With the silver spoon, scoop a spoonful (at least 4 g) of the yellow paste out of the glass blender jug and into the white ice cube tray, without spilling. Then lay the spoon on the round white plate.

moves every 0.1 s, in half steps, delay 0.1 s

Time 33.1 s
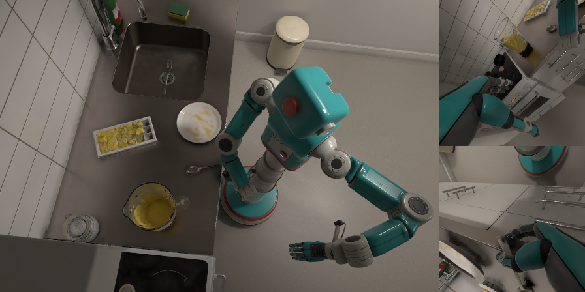C570 R521789335449499586498600499020t510516582i516546583m504545583r493527544l486526539e519741342 L571718252500600500600500499063t510508581i514431582m503430583r492430580l481431568e634691275

R501500504t500505500i500493500m500494500
Rt500505500i500493500m500494500
Rt500505500i500493500m500494500
R501498502t500505500i499494499m500494499
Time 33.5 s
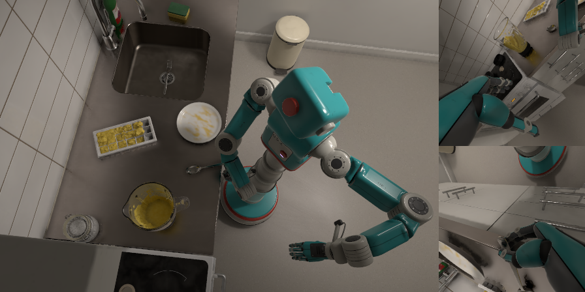C570 R521789335449500586498600499003t510523582i516536584m504536583r493527544l486526539e519741342 L570718252500600500600500499063t510508581i514431582m503430583r492430580l481431568e634691275

Rt500506500
Rt500507499i499496499
Rt502516493i498492497m500494496r500500499l500500499
Rt503524487i496487494m499489493r500500498l501500498
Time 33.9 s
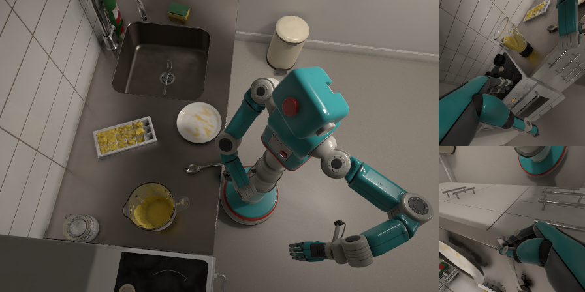C570 R521789335449500586498600499000t510525583i516534583m504534583r493527544l486526539e519741342 L570718252500600500600500499063t510508581i514431582m503430583r492430580l481431568e634691275

Rt503525484i495485492m498487491
Rt503526485i494485492m498486492r500500498
Rr500500498l500500498
Rt504526485i495486493
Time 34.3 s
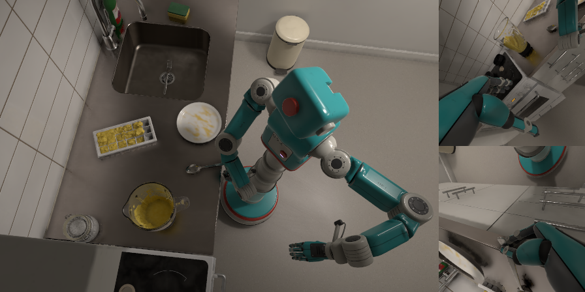C570 R521789335449500586498600499000t510526582i516533583m504533583r493527541l486526537e519741342 L570718252500600500600500499063t510508581i514431582m503430583r492430580l481431568e634691275

hold
Rr500500498l500500498
R501496504
R501480502499500503500e487486494
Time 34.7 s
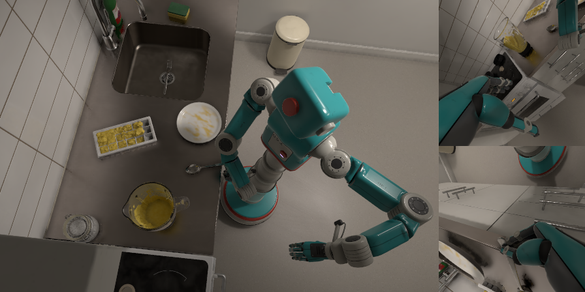C570 R521789335449500586498600499000t510526582i516533583m504533583r493527539l486526535e519741342 L570718252500600500600500499063t510508581i514431582m503430583r492430580l481431568e634691275

R499460503498500507500e473468484
R495448504499500509500e465454481
R492442507501498504500e463450482
R483436511503496490500t507527484i496489494m499485490r500501499l500501500e457446493
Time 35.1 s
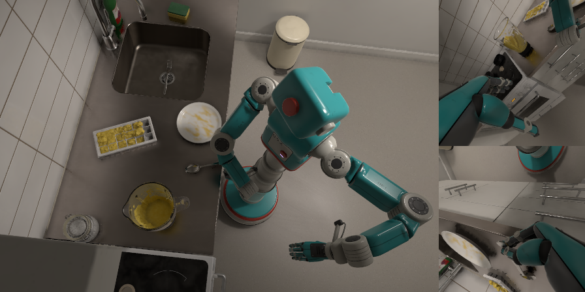C570 R520779335448498585494600499000t507526582i515531582m504534584r493527538l486526534e512732339 L570718252500600500600500499063t510508581i514431582m503430583r492430580l481431568e634691275

R473432512507494478500e452444507
R462430514509490473500i497491495m498484489e453436511
R454432515509486473500e455426512
R445438518510480475500t510526484i497492496m498483488r500501499l500501499e462420512
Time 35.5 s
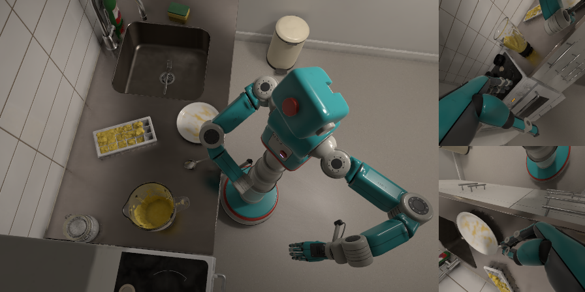C570 R513766337443503582510599503000t506527582i515530582m505535584r494528538l486527534e504722341 L570718252500600500600500499063t510508581i514431582m503430583r492430580l481431568e634691275

R436446524509474479500e468414516
R429454526508470486500e473420525
R423460529507466491500t511525485m497481487e477436536
R423464529508464493500
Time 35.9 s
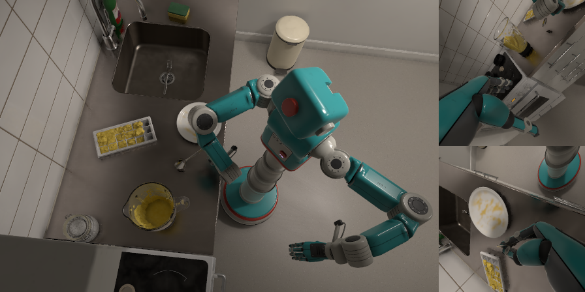C570 R496754342426507567522596514000t507527581i515531582m505536584r494528537l485527533e495702348 L570718252500600500600500499063t510508581i514431582m503430583r492430580l481431568e634692275

R424464530506464493500
R424464530505464492500e485466563
R425466528506464493500e488470571
R431470526504464494500e495476566
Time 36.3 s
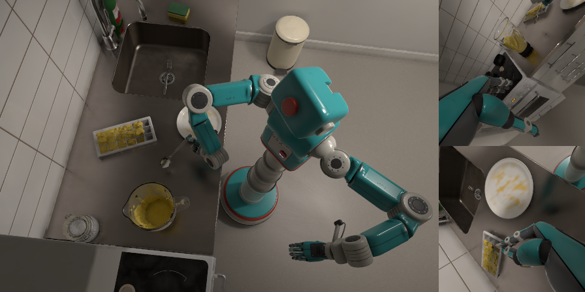C570 R479747347411509545522594525000t508527582i515531582m505535584r494528537l485527533e492694362 L570718252500600500600500499063t510508581i514431582m503430583r492430580l481431568e634691275

R437474521505464496500e497488567
R443478519505462496500e501498566
R449482517504462499500t511526484m497481486e504506567
R456486514500462500500e508510561
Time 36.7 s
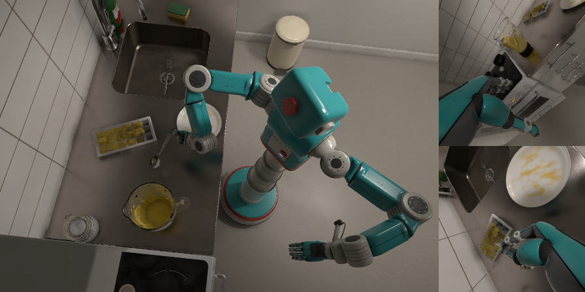C570 R466742350403511520517593533000t508527582i516531582m505535584r494528537l485527533e492692377 L570718252500600500600500499063t510508581i514431582m503430583r492430580l481431568e634691275

R463490509501464502500e510512560
R470494507499464503500e512516549
R475498503497462503500t509526484i496488494m498482487e514520550
R479502501498462505500e516522549
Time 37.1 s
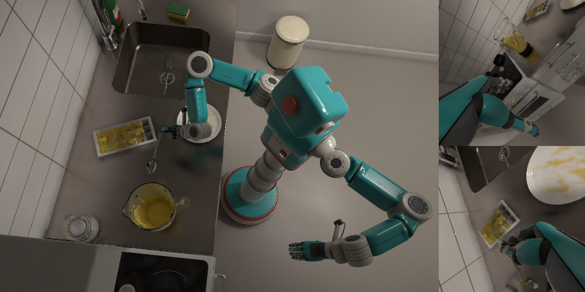C570 R459741350401510493506593536000t511526582i516533583m504534583r494528537l485527533e495696389 L570718252500600500600500499063t510508581i514431582m503430583r492430580l481431568e634691275

R481504501498464505500m498484489e517524545
R481504501498464505500e518520542
R481502501498462505500e520516537
R481502501498462505500e524514536
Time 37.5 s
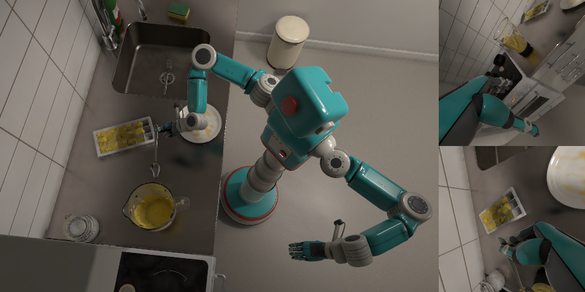C570 R455742350406506466493594535000t512526582i516533583m504533582r494528537l485527533e499700398 L570718252500600500600500499063t510508581i514431582m503430583r492430580l481431568e634691275

R481502501495464504500e524514530
R480502499495464504500t505526484m498486490e520512525
R478504499498462505500e518508519
R478504499498462505500e511506513
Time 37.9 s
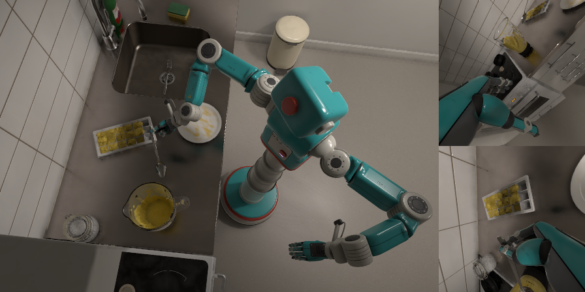C570 R450743349419502441481594529000t511526582i516533583m504533582r494528537l485527533e504703404 L570718253500600500600500499063t510508581i514431582m503430583r492430580l481431568e634691275

R480502499498464505500e507502508
R480502499497464503500e503502501
R480502499497464503500e499502498
R483502500497466503500
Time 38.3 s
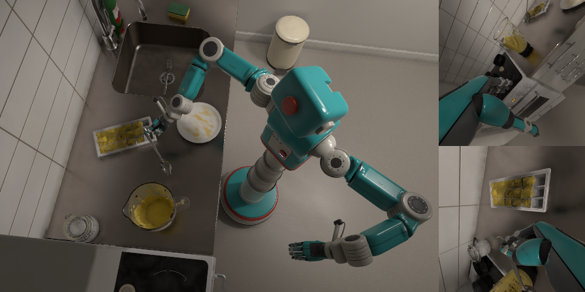C570 R446743348435499424473594523000t511526582i516533583m504533582r494528537l485527533e505703405 L570718253500600500600500499063t510508581i514431582m503430583r492430580l481431568e634691275

R485500499497472503500
R491498499497484503500
hold
hold
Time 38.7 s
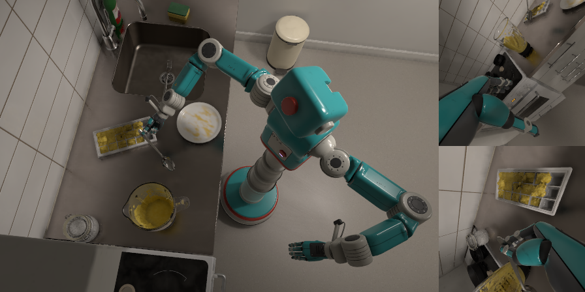C570 R444744347449497414467593516000t511526582i516533583m504533582r494528537l485527533e504703404 L570718253500600500600500499063t510508581i514431582m503430583r492430580l481431568e634691275

hold
hold
hold
R503498501
hold
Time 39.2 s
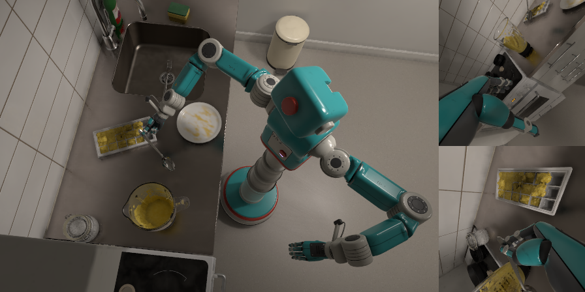C570 R444744347448497414467593516000t511526582i516533583m504533582r494528537l485527533e504703404 L570718253500600500600500499063t510508581i514431582m503430583r492430580l481431568e634691275

Rt505526484i496488494m498486491
hold
hold
R512502493501490504500i496490495
R523506487502478506500
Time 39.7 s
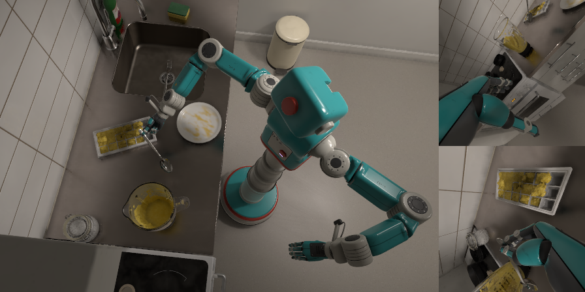C570 R444744347448497414467593516000t510526582i517532583m504534583r494528537l485527533e504703404 L570718253500600500600500499063t510508581i514431582m503430583r492430580l481431568e634691275

R528504483501472508500
R529500481500470511500
R531498480498468511500i497488495m498485490
R533494479497468510500
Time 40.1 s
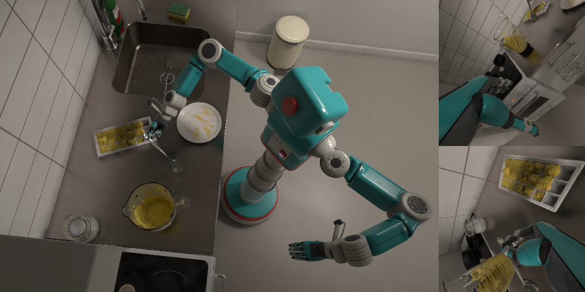C570 R450744343468494405458590509000t510527582i515533583m504534583r494528537l485527533e504703404 L570718253500600500600500499063t510508581i514431582m503430583r492430580l481431568e634691275

R533490479499468509500
R533488479501468508500e499498496
R533484479502466506500e499498496
R534476477502466506500e499496496
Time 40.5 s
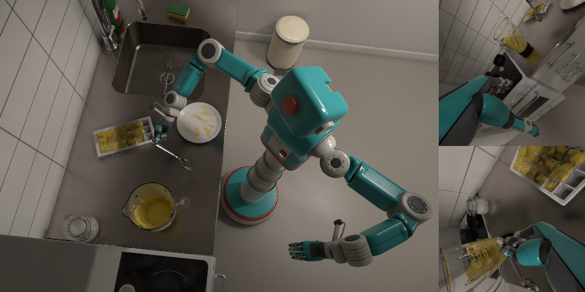C570 R457743338492493401452588498000t510526582i515533583m504534583r494528537l485527533e504703404 L570718253500600500600500499063t510508581i514431582m503430583r492430580l481431568e634692275

R533464475507468506500e499492498
R529456474510472505500e499490498
R516446481517488500500e501490502
R500438487521506499500e501488502
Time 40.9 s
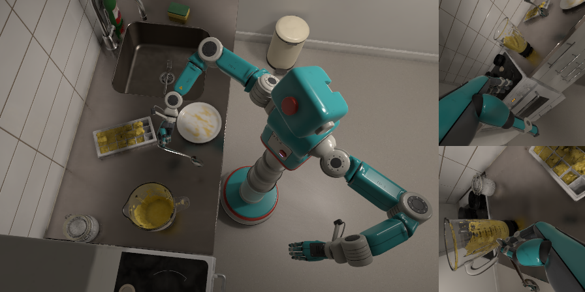C570 R464735332514499401450586492000t510526582i515533583m504534583r494528537l485527533e504701404 L570718253500600500600500499063t510508581i514431582m503430583r492430580l481431568e634691275

R484440497516522498500e501490502
R476446505508530499500e500492500
R475452507502534499500e498494501
R474452505498534501500e495492498
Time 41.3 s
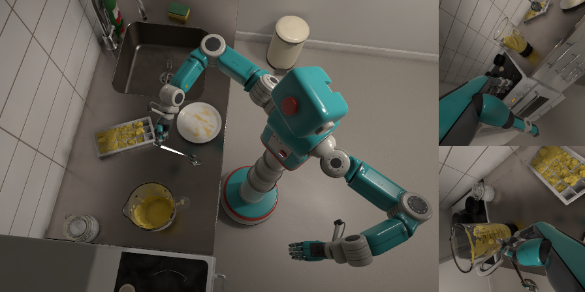C570 R459723331498509400451587509000t510526582i515533583m504534583r494528537l485527533e504700405 L570718252500600500600500499063t510508581i514431582m503430583r492430580l481431568e634691275

R476442498499528503500e490486491
R479430491501524502500
R482416481501520504500
R486404473504516505500
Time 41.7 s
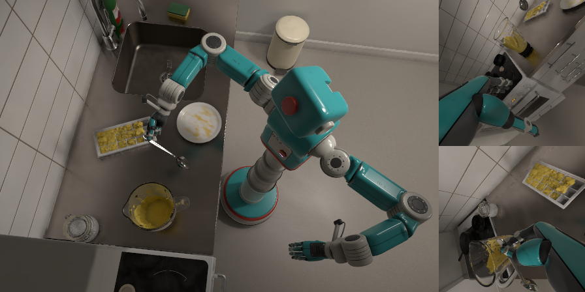C570 R454712331479509403453586518000t510526582i515533583m504534583r494528537l485527533e503697403 L570718253500600500600500499063t510508581i514431582m503430583r492430580l481431568e634691275

R486400469506514504500
R484404463507514506500
R482422451508516510500
R481446437509520514500t506526484i497490495m498484489
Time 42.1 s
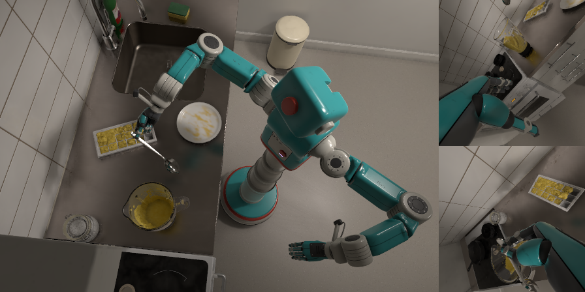C570 R449690323467512406451583528000t510526582i515533583m504534583r494528537l485527533e498684390 L570718252500600500600500499063t510508581i514431582m503430583r492430580l481431568e634691275

R479476427513520517500
R480500422513520519500i497492496
R483514425513518517500t505527484i497496498
R487520437509514514500
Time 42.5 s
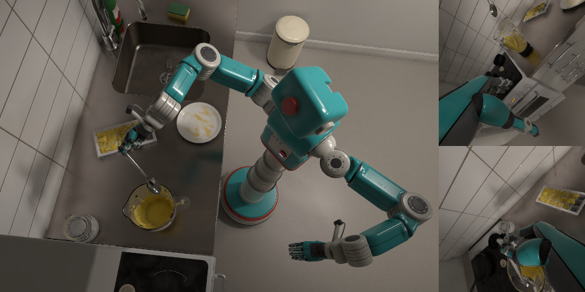C570 R444686306452516414447573543000t510526582i518532583m504534583r494528537l485527533e496678371 L570718252500600500600500499063t510508581i514431582m503430583r492430580l481431568e634691275

R493528464505508509500i496492497
R498532490501504504500
R501522504t505525485i495489496
R500508506
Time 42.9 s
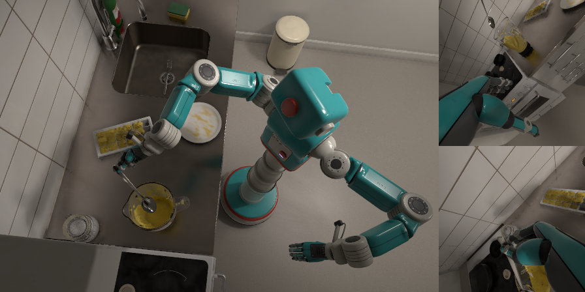C570 R442692299447516417446569548000t510527582i517534583m504534583r494528537l485527533e495679366 L570718252500600500600500499063t510508581i514431582m503430583r492430580l481431568e635691275

Ri496491496
Ri496493497
hold
hold
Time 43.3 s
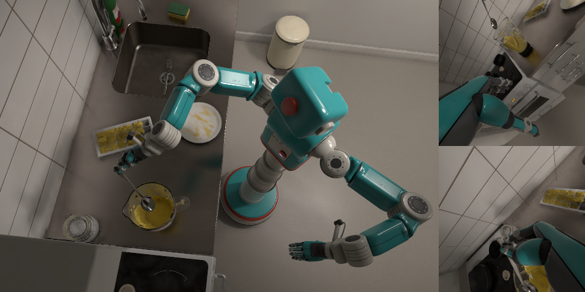C570 R442693299447516417446569548000t511527582i518533583m504534583r494528537l485527533e495679365 L570718252500600500600500499063t510508581i514431582m503430583r492430580l481431568e634691275

hold
R500500506i495492497
hold
R502500506i495490496
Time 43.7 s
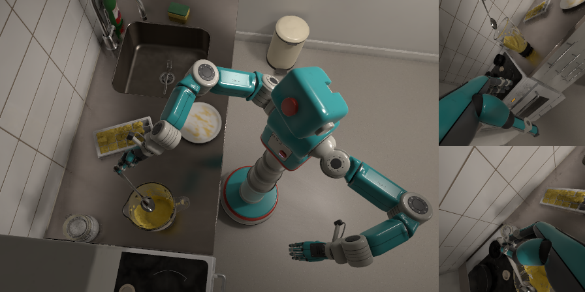C570 R442693299447516417446569548000t511527582i517533583m504534583r494528537l485527533e495680366 L570718252500600500600500499063t510508581i514431582m503430583r492430580l481431568e634691275

hold
hold
R508506497508496510500
R513514489517492517500
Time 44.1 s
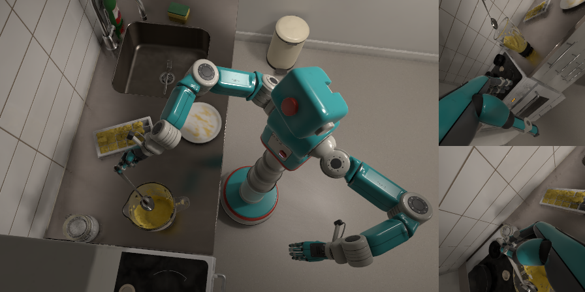C570 R442693299447516417445568549000t510527582i518533583m504534583r494528537l485527533e495680366 L570718252500600500600500499063t510508581i514431582m503430583r492430580l481431568e634691275

R515518484520490520500e504496482
R516522481521490522500
R521530482522488524500t506526484
R523538481520488525500
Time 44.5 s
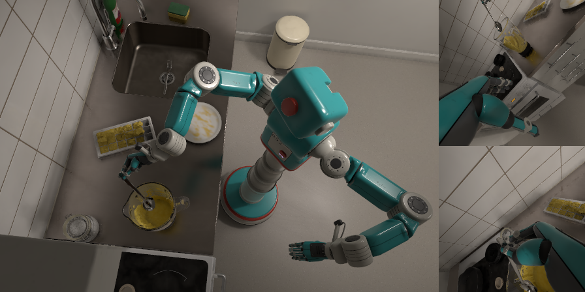C570 R445698295450521416432550553000t510527582i518533583m504534583r494528537l485527533e496679362 L570718252500600500600500499063t510508581i514431582m503430583r492430580l481431568e634691275

R521550482517484523500
R516558481515480522500
R511560483513480517500
R507556485511480513500
